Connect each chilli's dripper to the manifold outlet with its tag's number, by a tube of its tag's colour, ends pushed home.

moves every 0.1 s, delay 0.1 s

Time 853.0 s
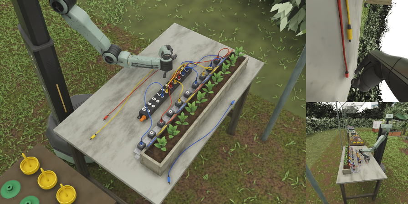C551 R532861641563548561432497573007t519537648i521575650m508552590r487549579e437835612

R501506500499500500500
R500512500
R500514500499499501500
R500514500498499501500
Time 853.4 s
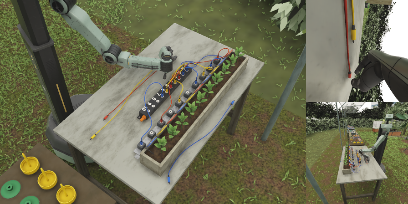C551 R532866641562550561431497572007t519537648i521575650m508552590r487549579e438834612

R500512500
R500510500t500501500i500498500
R500506500i500499500
R500505500t501504499i501495498m500500499
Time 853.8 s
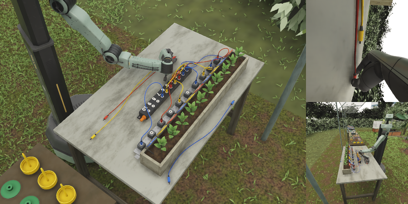C551 R532869641562550561431498572007t519538648i521575651m508552590r487549579e438834612

Rt501508498i502491497m500500496r500500497
Rt501510498i502488497
Rm500500496r500500496
Rm500500496r500500497
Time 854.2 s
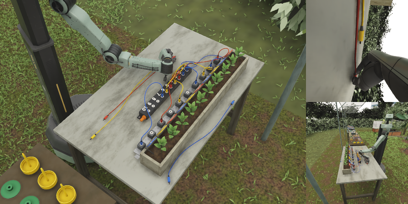C551 R532869642562549561431498572000t520545647i521573650m508552586r487549576e438834612

R501503499i502489497m500500496r500500497
R501501499t501504499i502488497m500500496r500500497
R500499499t501505499m500500496r500500497
R500495500t501506498m500500496r500501497
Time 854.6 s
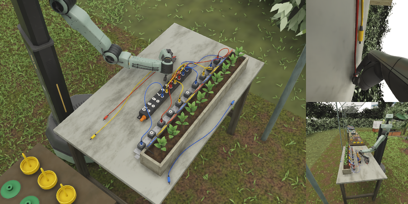C551 R532868641562550561431498572000t520543648i522570650m508553580r487549572e438834612

R500489500t500506498i501493498m500500496r500501497
R500484500t500504499i500497499m500501497r500501497
R500483500t500503499m500501500r500501499
R500484500m500500502
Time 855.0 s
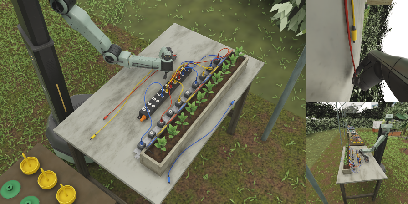C551 R532861641562550560431498572000t520543648i521570650m508554577r487550569e438834612

R500490500m500500503r500500502
hold
hold
hold
hold
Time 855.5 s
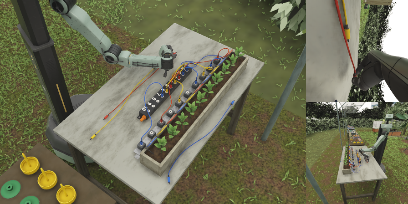C551 R532860641562550560431498572000t520543648i521570650m508553580r487550571e438834612

hold
R499500501
hold
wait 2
R491491491500501500500t500504499
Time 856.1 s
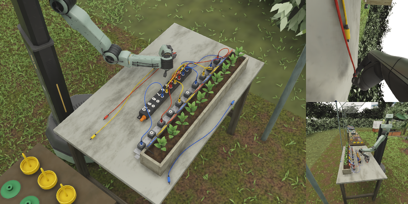C551 R532860641562550560431498572000t520543648i521570650m508553580r487550571e438834612

R482484484500504500500t500505499
R481484485500510500500i501495499m500500499r500500499
R484487490500516500500t501506498i501494498m500500498r500501498
R486489493500519500500t501508498i501492498m500500497
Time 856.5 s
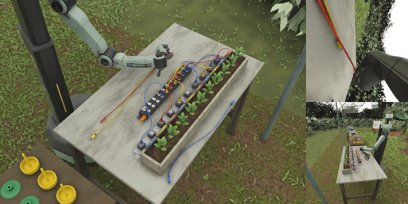C551 R524853634572551547446499584000t520543648i522570650m508553579r487551570e427842612

R486489492500521500500t501509497i501491497r500501498
R485488491500523501500t501510497i502490497
R484487491500525501500t501511496i502489496m500501499
R483486489500527501500r500500499
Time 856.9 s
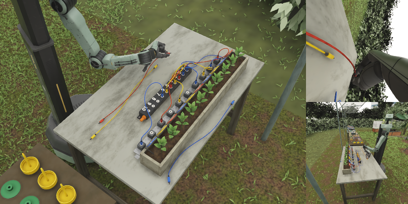C551 R519848630582552522475499597000t520544648i522570650m509554577r487551568e410850617

R482485488499529502500t501510497
R483486486500530503500m500500499
R484487485500531504500
R485488483501532505500
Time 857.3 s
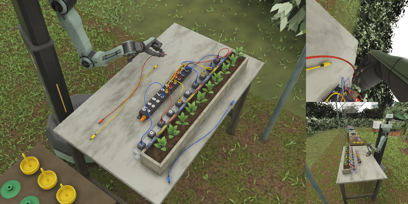C551 R511842622581557484520499598000t520544648i522570650m509554576r487551568e396855624

R486488481502532505500
R487490480502531505500
R489492479503531506500
R490494478505531507500
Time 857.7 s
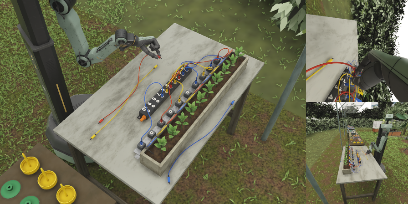C551 R504838611560564452564499577000t520544648i522570650m509554576r487551568e392856628

R491494476506531507500
R491494475507531506500
R491495474508531506500
R491495473510530505500
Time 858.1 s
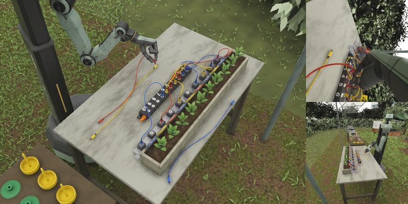C551 R498835599527575439592499539000t520544648i522570650m509554576r487551568e401854628

R491495473511530504500
R491495472512530503500
R490495471513529502500
R489495470512528498500
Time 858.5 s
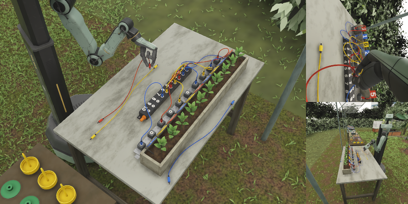C551 R492833587498586449600499494000t520544648i522570650m509554576r487551568e412850624

R488495470511527493500
R487495471511526490500
R487495470512525488500t502509497i501492497
R490498468512525487500t502508498i501493498
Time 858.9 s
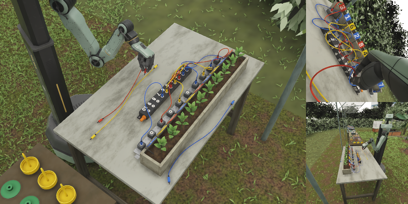C551 R487832575495595468588489455000t520544648i522570650m509554576r487551568e414849619

R494500467513525486500t501506498i500494498
R500503467515525487500t501508498i501493498
R505505468516525489500t501506498i501493498
R510508471515525489500t501505499i501495499
